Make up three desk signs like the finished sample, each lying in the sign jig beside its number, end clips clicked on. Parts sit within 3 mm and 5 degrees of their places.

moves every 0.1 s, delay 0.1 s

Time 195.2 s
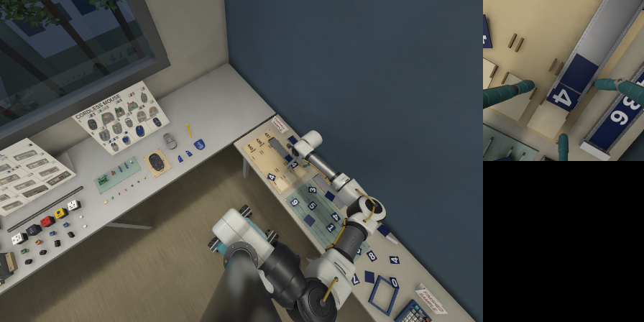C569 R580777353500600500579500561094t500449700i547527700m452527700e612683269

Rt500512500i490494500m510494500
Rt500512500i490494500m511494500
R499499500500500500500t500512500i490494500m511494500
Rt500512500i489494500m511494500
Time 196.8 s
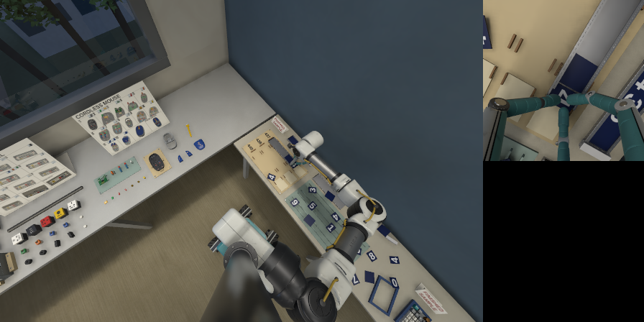C569 R580777354498600500580501561012t500488699i511507699m489507699e612683269

hold
hold
R499499500
R499499500500500501500
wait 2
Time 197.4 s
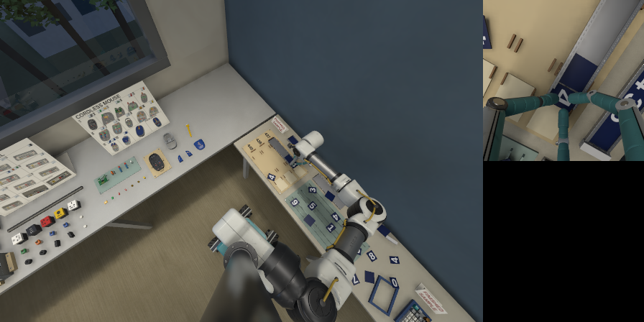C569 R581777354497600500580502560016t500486699i512507699m488507699e612684269

hold
R499500500
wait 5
R499499499500501500500
hold
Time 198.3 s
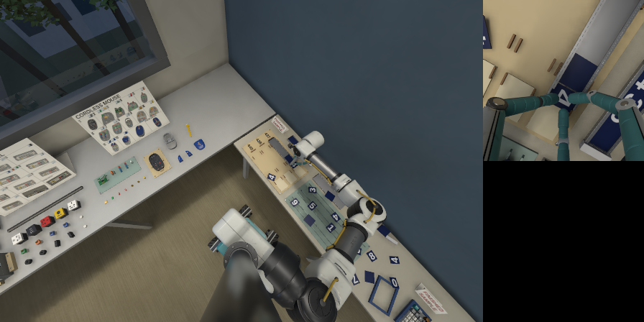C569 R581777354497600500580502560016t500486699i512507699m488507699e612684268

hold
R499499500
hold
R499499500500500501500
hold
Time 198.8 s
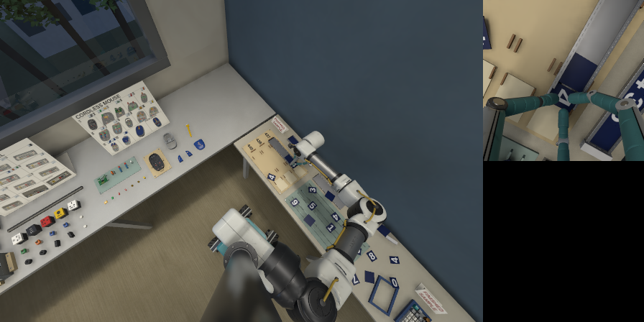C569 R581777354496600500580503560016t500486699i512507699m488507699e612684268

hold
R499500500
hold
hold
R499499500
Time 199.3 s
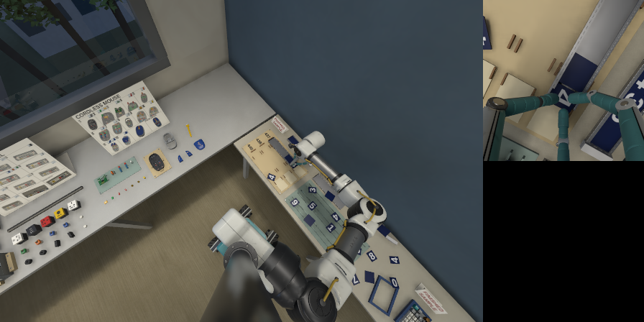C569 R581777354496600500580503560016t500486699i512507699m488507699e612684268

hold
hold
R500499500
hold
R500499500501501500500
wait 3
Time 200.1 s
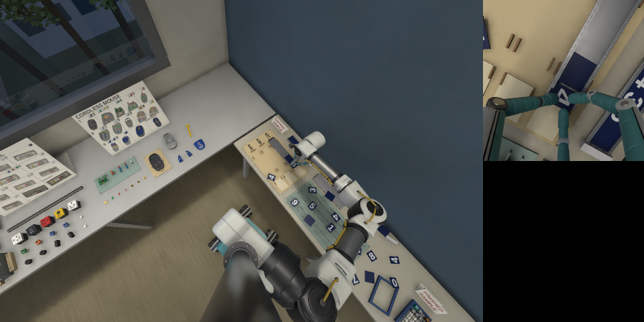C569 R581777354496600501581503559016t500486699i512507699m488507699e613684268

R494488497
R489475494499500499500e506486500
R484458490499499498500e509477500
R481450488499500497500e509473501
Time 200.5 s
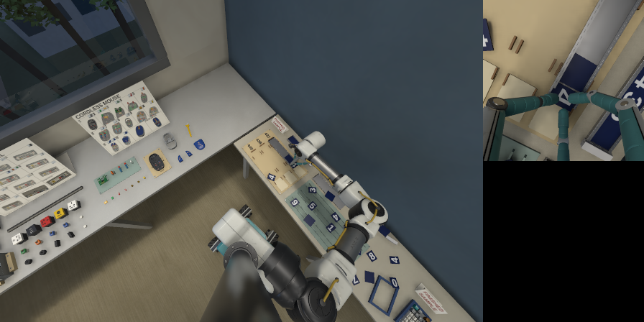C569 R580775353496600501581503559016t500486699i512507699m488507699e613683267

R482452488499500497500
R485461490499500497500
R490476493
hold
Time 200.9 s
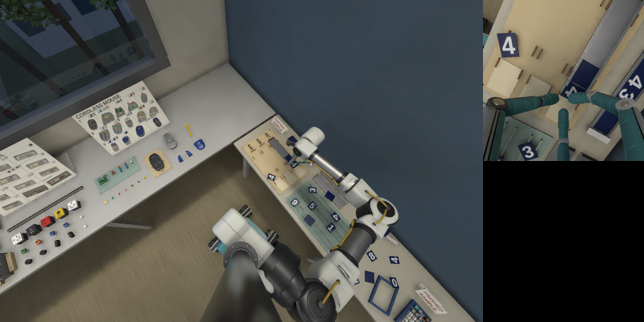C569 R575759349499600501581500559016t500486699i512507699m488507699e617674267

R497495499499500500500
hold
hold
hold
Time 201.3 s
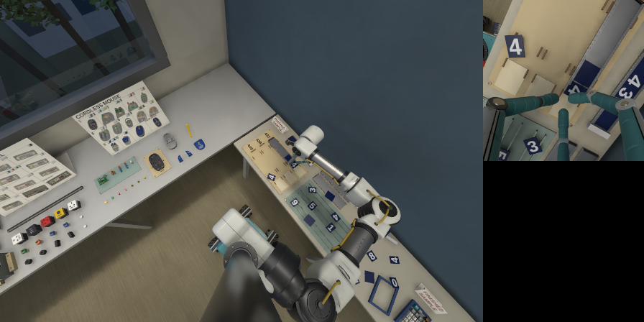C569 R574757349500600500581500559016t500486699i512507699m488507699e616674268

R504512504497491501500
R509527509495482503500
R515542514492470506500
R517549516491463509500
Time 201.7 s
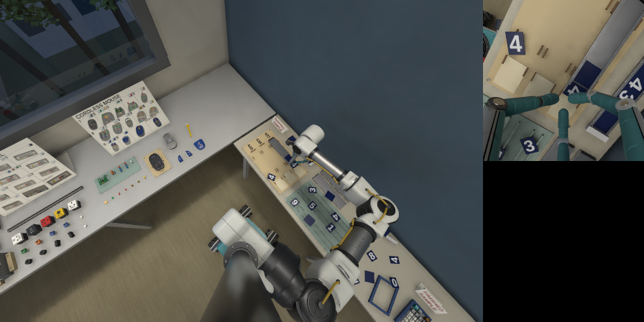C569 R575760350499600497576503565016t500486699i512507699m488507699e615675269

R516548515492465509500
R513541512494472507500
R508527507497483504500
R504513503
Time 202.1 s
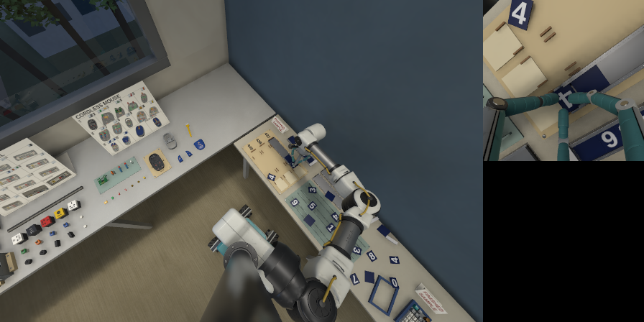C569 R580776353492599486546516587016t500486699i512507699m488507699e605681276

hold
R500500500501499500500
R499499500
hold
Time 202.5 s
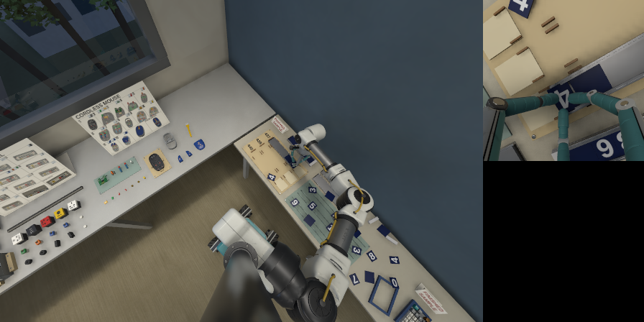C569 R582779354491598484539518590016t500486699i512507699m488507699e603683278

hold
R494486496502500498500e509491496
R489471492504500497500e519483489
R483454487508500495500e530475480
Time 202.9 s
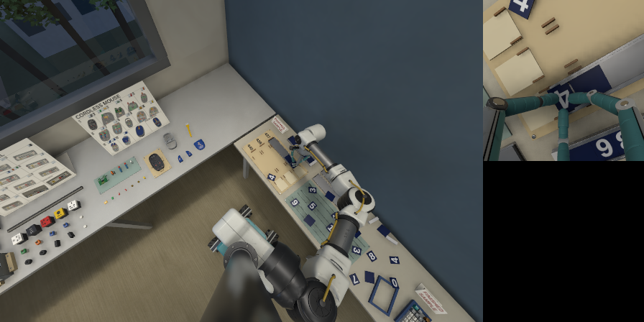C569 R581778354492599485539517590016t500486699i512507699m488507699e604683277

R480446483511500494500e533473476
R480448484511500494500
R483458487509500495500
R488473492
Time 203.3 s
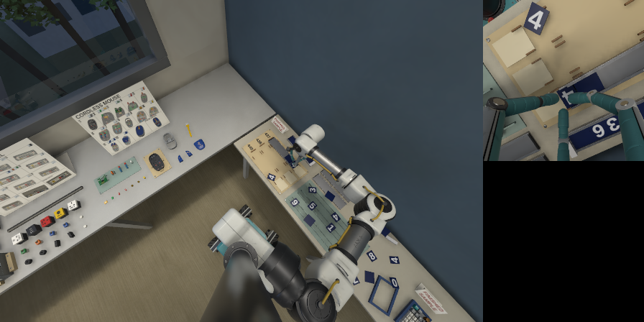C569 R576762350499600497540503592016t500486699i512507699m488507699e614674271

hold
hold
hold
hold
R507498488
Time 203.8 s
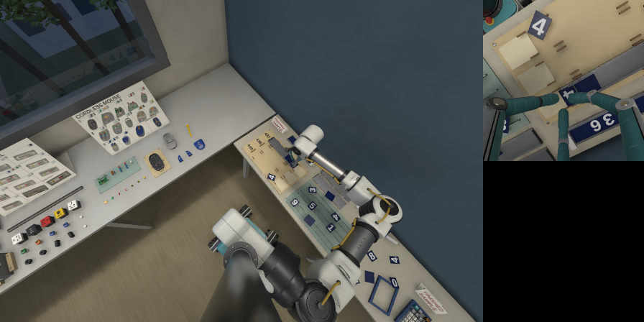C569 R574757349500600500540500592016t500486699i512507699m488507699e616671268

R516497476
R523498466
R524500464
R517501474
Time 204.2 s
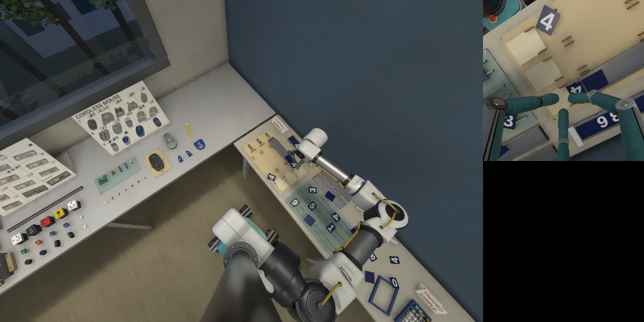C569 R579757342500600500540500592016t500486699i512507699m488507699e623671260

hold
R502500495
hold
hold
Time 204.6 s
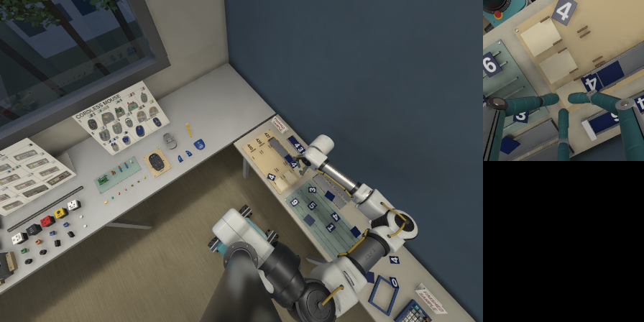C569 R582757337500600500540500592016t500486699i512507699m488507699e624671257

hold
hold
R493488509500502500500t500493500i506503500m494503500e497492508
R487479520501504499500t500488500i510506500m490506500e491488519
R477478537502509497500t500487500i512507500m489507500e480489534
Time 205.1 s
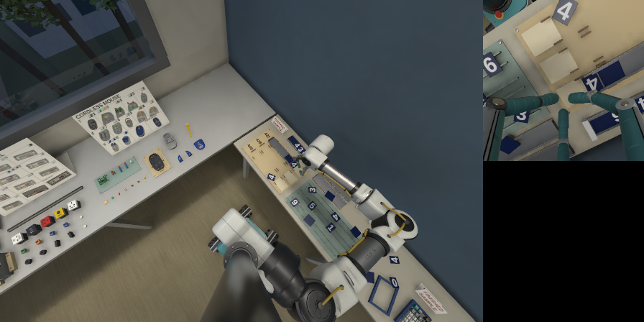C569 R582757337500600500540500591019t500484699i514508699m486508699e624671257

R469486550503514495500e468496546
R463502557504519494500e459506550
R462515559506521494500e454513549
R463529556507522494500m499500500e451520544
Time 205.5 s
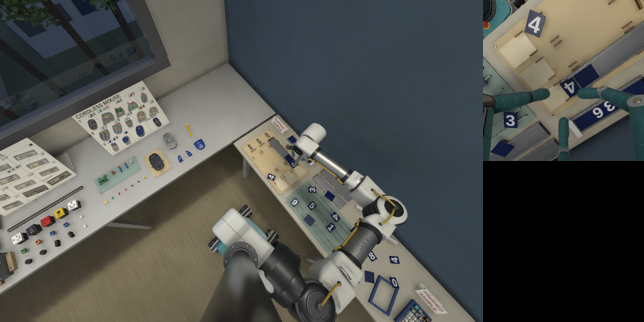C569 R575752351504600502552496585046t500471699i526515699m475515699e616669270

R466538553507521495500e448524540
R469546549507518495500
R471552546507516496500
R473556541506513497500
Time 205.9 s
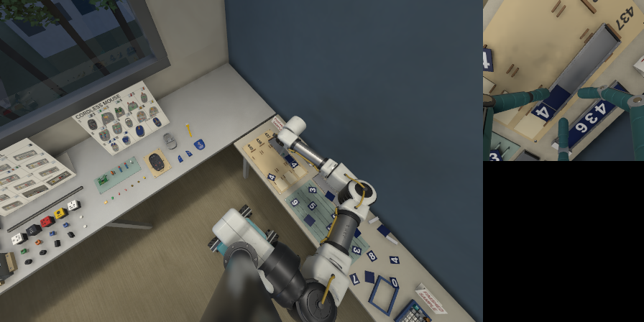C569 R565763369511599506570488570046t500471699i526515699m474515699e599675284

R476558537505510497500
R482553528504507498500
R488544519e456522510
R494528510
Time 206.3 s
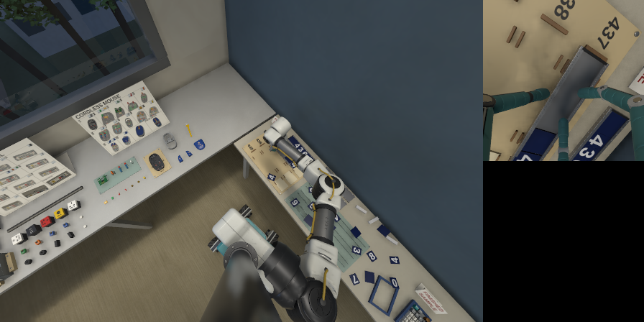C569 R557781381514599509578483560046t500471699i526515699m474515699e579686291

R498518503502501499500t500496502
Rt500494503
Rt500497502i498497500m504498500
Rt500501501i493494499m509495499
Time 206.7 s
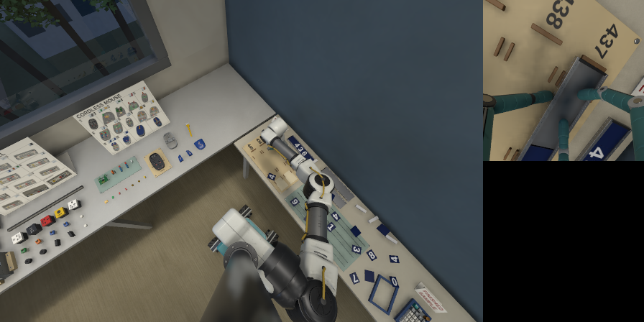C569 R556784386515598511579482559043t500476697i524516699m474516699e574688296

hold
R500522502
R501531503m504496499
R501535503t500499502i499497500m502497500
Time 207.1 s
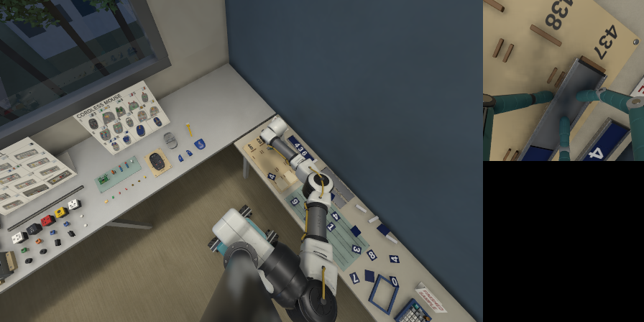C569 R556784387515598511579481558037t500477696i521515698m478515698e574688297

R502535503t500497503i501497501m500498501
Rt500498503i499495501m503496501
Rt500498503i498494501m504495501
Rt500499503
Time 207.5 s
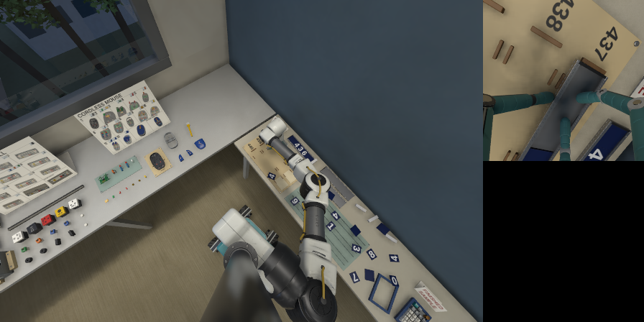C568 R556784389516598512578480559037t500478695i519516697m478516697e572689300

R501505506499500500500
hold
R501505506
Rt500500502i497497500m504497500
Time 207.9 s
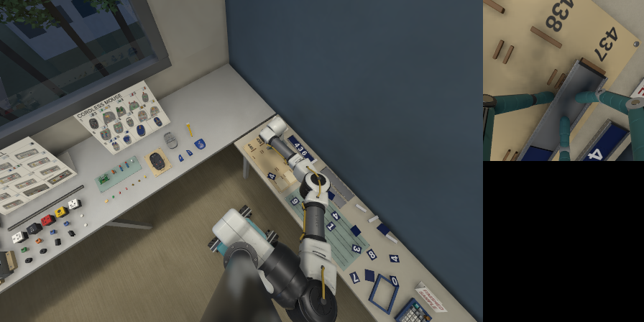C569 R555784388515598510578482559032t500479696i518512698m480513698e571688298

hold
Rt500492503i509505502m492504502
R501504502t500490504
R500503500t500489504
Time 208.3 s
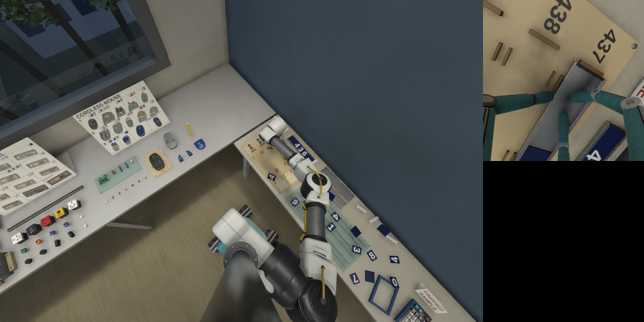C569 R555784387515598510578482559031t500477697i518511698m481511698e572688296

R497502498t500490503i502501500m498501500
R496502497t500490503
Rt500490503
Rt500490503
